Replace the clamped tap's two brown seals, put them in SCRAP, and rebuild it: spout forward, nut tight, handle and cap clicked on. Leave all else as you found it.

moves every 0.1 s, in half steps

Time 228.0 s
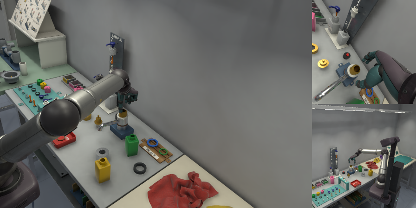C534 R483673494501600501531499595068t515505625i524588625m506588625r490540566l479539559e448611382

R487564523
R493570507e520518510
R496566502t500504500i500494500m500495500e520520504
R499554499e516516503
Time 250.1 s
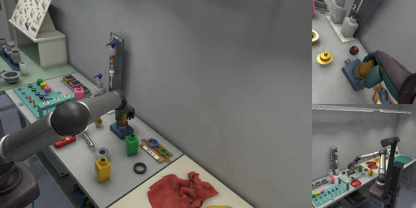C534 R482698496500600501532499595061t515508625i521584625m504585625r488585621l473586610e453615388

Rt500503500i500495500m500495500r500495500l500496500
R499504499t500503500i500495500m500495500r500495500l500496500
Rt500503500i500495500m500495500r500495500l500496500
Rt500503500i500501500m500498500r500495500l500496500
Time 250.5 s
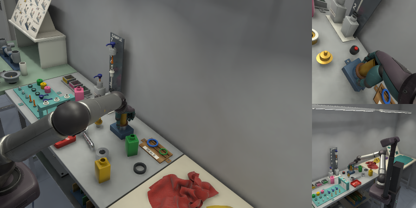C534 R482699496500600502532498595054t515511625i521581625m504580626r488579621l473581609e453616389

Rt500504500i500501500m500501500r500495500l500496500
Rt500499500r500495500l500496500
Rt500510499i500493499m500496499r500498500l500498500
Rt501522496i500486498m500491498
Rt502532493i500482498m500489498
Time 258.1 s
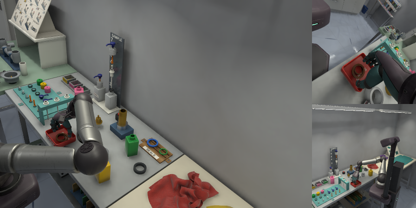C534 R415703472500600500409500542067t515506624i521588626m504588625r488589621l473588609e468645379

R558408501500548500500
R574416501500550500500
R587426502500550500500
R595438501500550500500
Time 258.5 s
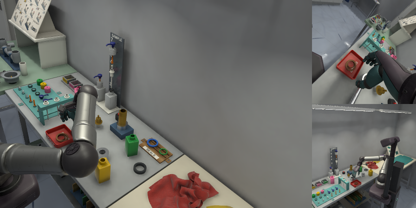C534 R426689472500600500424500565067t515506624i521588626m504588625r488589621l473587610e462636369

R603448501500550500500
R608456502501550499500e474478463
R612464503501550499500e477480472
R612472503501550499500
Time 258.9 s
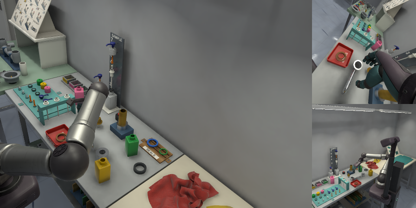C534 R441682472500600500443500582067t515506624i521588626m504588625r488589621l473587610e458632363

R615478503500550500500
R615484503500550500500
R615490503501550499500
R615494503501550499500
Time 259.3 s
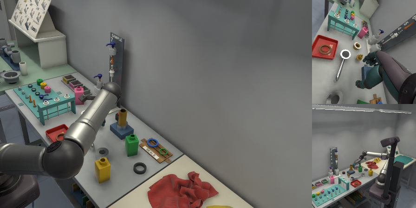C534 R462678473500600500471499596067t515506624i521588626m504588625r488589621l473587610e455628361

R616498501501550499500
R615502503501550499500e495484514
R615506503501550499500e500486518
R615512503501550499500e502486525
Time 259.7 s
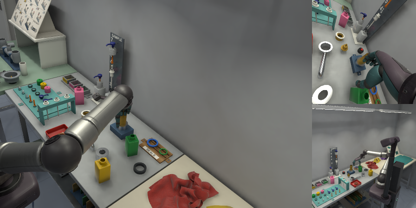C534 R482678474500600501499499600067t515506624i521588626m504588625r488589621l473587610e454625363

R615514503501550499500e503486530
R612520503501550499500e505488537
R611524502501550499500e507490541
R609532503500550500500e510492546
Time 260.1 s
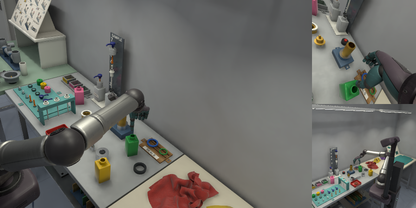C534 R498681474500600501524499597067t515506624i521588626m504588625r488589621l473587610e454623369

R606540504501550499500e513496549
R598552504500550497500e515498553
R584566502500548497500
R558576501500538497500
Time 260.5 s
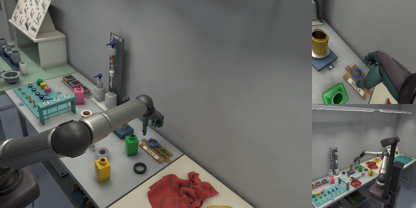C534 R518690475500600501553499585067t515506624i521588626m504588625r488589621l473587610e457623377

R531578501501528499500
R511568499
R500552500
R496532499
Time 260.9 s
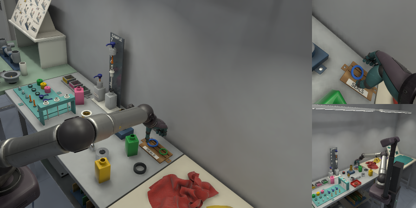C534 R522701475501600502563498578067t515506624i521588626m504588625r488589621l473587610e458624381

hold
hold
hold
hold
R500504500
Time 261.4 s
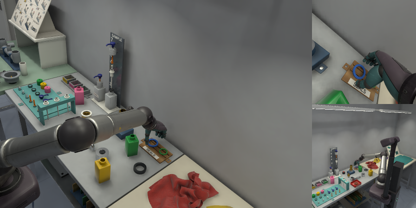C534 R522703475501600502563498578067t515506624i521588626m504588625r488589621l473587610e458624382

R499512501
R499524501
R499530501t500506500i500496500m500495500r500495500l499499499
R497530500l499499499
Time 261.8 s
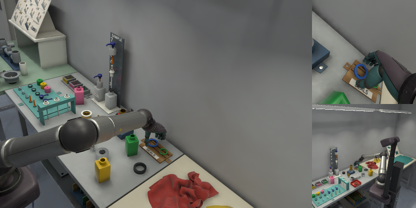C534 R522707476501600502563498578063t515508624i521586626m504586625r488586621l473585610e459625382

R497524500i500496500m500495500r500495500l499500499
Rt500505500i500496500m500495500r500495500l499502499
R497506500t500504500i500496500m500495500r500495500l499503498
Rt500504500i500495500m500495500r500495500l499503498e504508498
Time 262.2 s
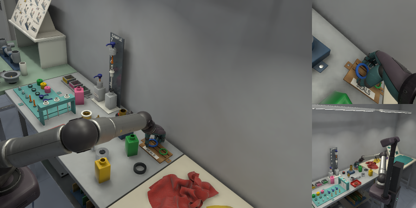C534 R522710476501600502563498578053t515513624i521581626m504581625r488580621l473582611e460626383

Rt500499500i500495500m500501500r500495500l499508498
Rt500501500i501500500m499500500
Rt500509500i500497500m500498500
Rt501518498i500494499m500495499
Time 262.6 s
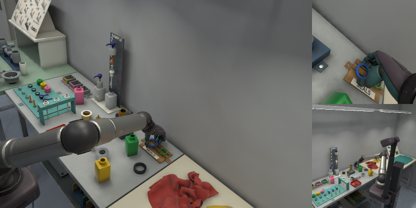C534 R522710476501600502563498578053t515512624i521580626m504581625r488576621l472590609e460627383

Rt502522497i499490499m500494499
Rt502519497
Rt501520497i499487499m500492499r500498500l500499500
R497492500i500487498
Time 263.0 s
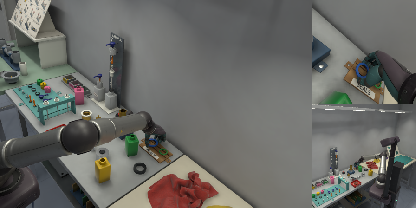C534 R522710476501600502563498578050t516515625i521581626m503581625r488576621l472590609e460627383

R497482500500498500500
R493460502500494500500l500499500
R488432505500488500500
R474410511500484500500
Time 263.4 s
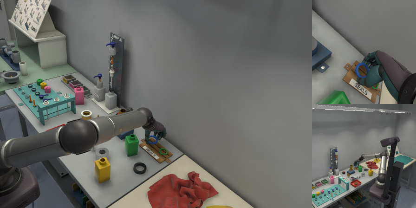C534 R521705476501600502561498579050t515515625i522580625m503580625r488574621l472588609e459626381

R456394520500482500500t501520496l500498500e481474486
R437392529500480500500e477468490
R421396537500478500500e474464496
R411406544500478500500e473462503
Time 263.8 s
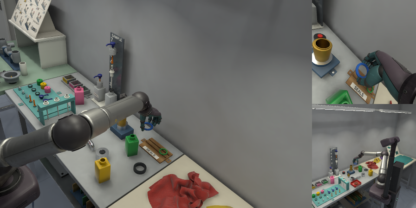C534 R511686481501600502550498586050t515515624i522580625m503580625r488574621l472586609e456621379

R400420550500478500500m501492498l500499500e474464509
R391434553500478500500
R386448554500478500500
R391466550500480500500
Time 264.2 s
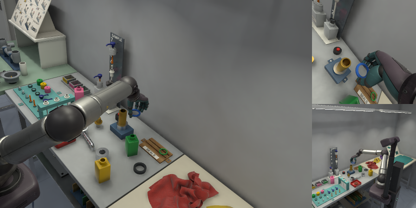C534 R494676490501600502539498592050t515515624i522580625m503580625r488574621l472585609e451614381

R406486542499482501500
R428502533499486501500i499488499m501493499l500499500
R455516521500490500500e505504510
R474518511500494500500e507508504
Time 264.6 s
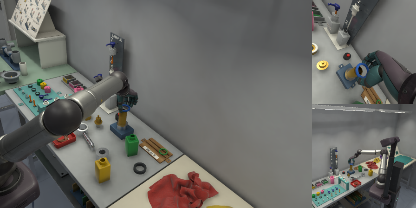C534 R483676495501600501532499595050t515515624i522580626m504580625r488574621l472584609e449612384

Re508508499
R494504500501498501500
hold
hold
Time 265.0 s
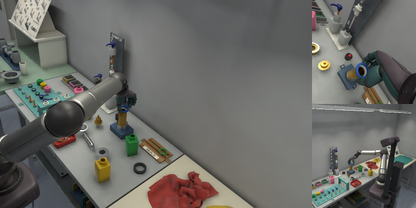C534 R482677496500600502531498595050t515515624i522580626m504580625r488574621l472584609e450613384

hold
R499502499t501524495i499485498m501491498l500499500
R497506497t502535490i498479496m501488497l500498500
R497510497t502536490m501487497
R497512497t503537489i499477495m501486496r500499500l500498500
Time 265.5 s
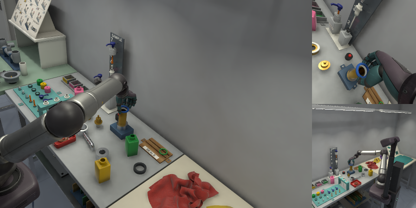C534 R482678496500600502531498595049t515516624i521580626m504580625r488574621l472582609e450613384

R499512499l500498500
R499512499
R499512499
R499510499m501486497l500498500
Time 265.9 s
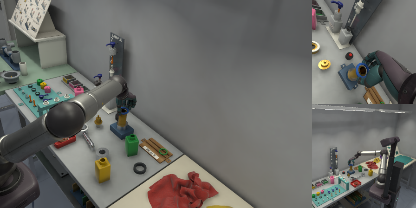C534 R482680495500600502531498595049t515516624i522580625m504580625r488573621l472580609e451613384

R499510499
R499512499
R499512499l500498500
hold
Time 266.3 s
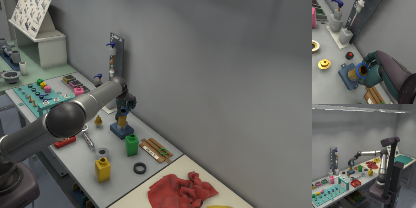C534 R482682495500600502531498595049t515516624i522580625m504580625r488573621l472579609e451614384

R499506499
Rl500498500
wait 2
R499502499t501519497i499489499m500493499
R499500499t500501500i500499500m500499500l500501500
Rt500498500i500502500m500502500r500502500l500503500
Rt500496500i500504500m500504500r500505500l500506500
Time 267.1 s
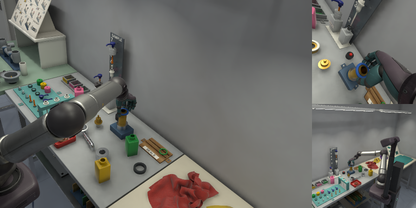C534 R482682495500600502531498595051t515514625i522581626m504581625r488573621l472576609e451614384

Rt500489499i500509500m500510500r500514500l500512500
Ri499509500l501509500
Rt500495500i499503500m500502500
Ri499498500l500502500
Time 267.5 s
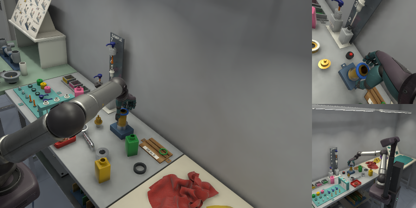C534 R482682495500600502531498595070t515505624i522590626m504590625r488586622l472588609e451614384

Rt500502501
Rt500502500l500501500
hold
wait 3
R499486499t500499500i500501500m500501500r500502500l500501500
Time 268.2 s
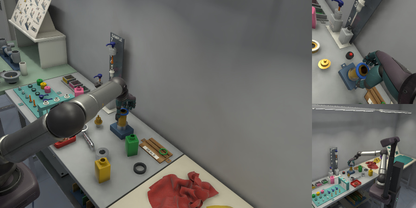C534 R482682495500600502531498595065t515507624i521587626m504587625r488587621l473589609e451614384

R496474499500498500500
R490458496501488499500
R478450494501474499500
R464452489504462498500
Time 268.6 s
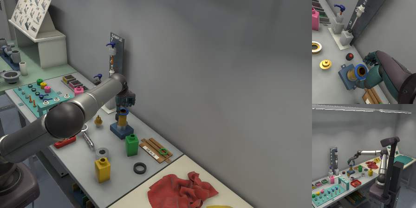C534 R480677495501600502526498597067t515506624i521588626m504588625r488589621l473589609e451614382

R450462487506456500500
R438476485506454500500
R433488486506452500500e528544471
R431498484503452500500e530548476
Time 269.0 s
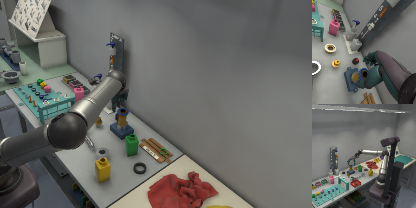C534 R473672494500600505504495600067t515506624i521588626m504588625r488589621l473589609e454619377

R431504484504452498500e530550481
R431508484504454498500e529550486
R431512484506454500500e528550490
R431516484504454501500
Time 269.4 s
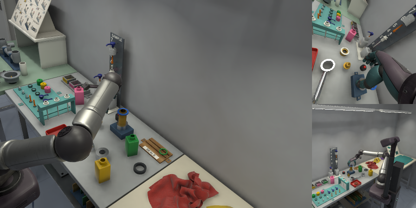C534 R462673491500600507478493597067t515506624i521588626m504588625r488589621l473589609e459627374

R433520486504452501500
R433524486504452501500
R434526487506452500500
R437530487506454500500
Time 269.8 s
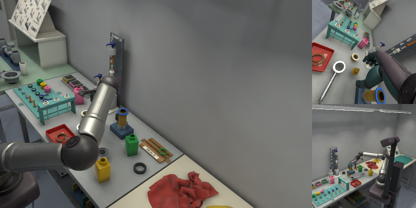C534 R450677489497599510450490586067t515506624i521588626m504588625r488589621l473589609e463635374

R438534485504454498500
R441538488504454498500
R446542489503452500500
R453548490503452500500e527562530
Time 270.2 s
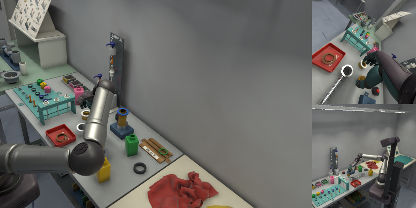C534 R440683487495599511429489569067t515506624i521588626m504588625r488589621l473589609e467643377

R460552491503456500500
R473548492503462500500
R483540495503470500500
R491526498503482500500
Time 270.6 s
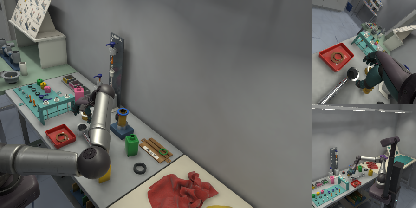C534 R435691486493599512415488551067t515506624i521588626m504588625r488589621l473589609e470652382

hold
hold
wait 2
Rt500499500i500501500
Rt500495500i501506500m501503500r500493499l500499500
